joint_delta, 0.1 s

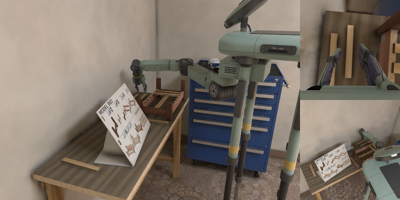R joints 38 99 -99 59 -104 88 92, 912 -212 77, 14 -43 -89, -95 -31 0, 48. Torso joints 620. Base. Camera -106 1187 660, 52 -77 -36, -83 -55 -2

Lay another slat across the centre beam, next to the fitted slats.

R487490498472502502509500
